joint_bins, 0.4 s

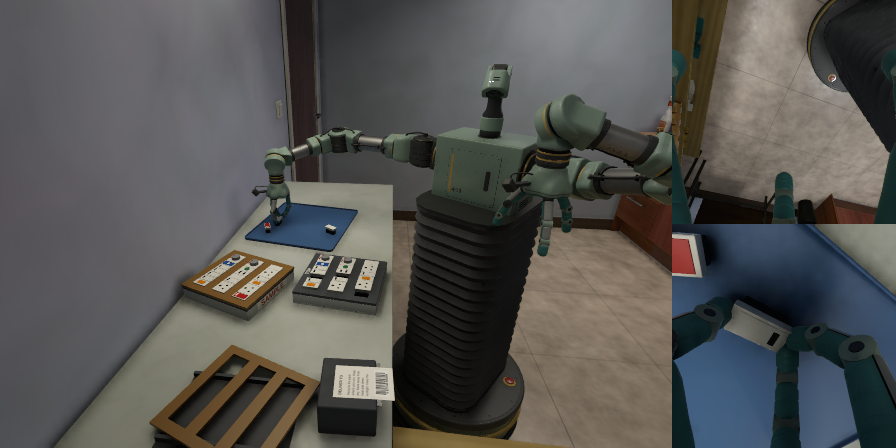R joints 92 85 -104 70 -114 94 -77, 358 -684 33, 0 0 -100, -84 -54 0, 28, tips 0 -49 148, 6 6 144, -6 7 145. L joints 117 58 -82 121 -113 138 -74, 356 278 295, 0 0 -100, 0 -100 0, 142, tips 0 82 147, 71 -41 147, -71 -41 147. Torso joints 325. Base. Camera 1161 496 658, -62 -65 -43, -72 70 -1

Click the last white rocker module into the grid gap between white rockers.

148 130 138 137 101 167 113 24 128 128 128 128 128 128 128 128 128 128 128 128 128 128 128 128 255 128 128 128 128 128 128 128 128 128 128 128 128 128
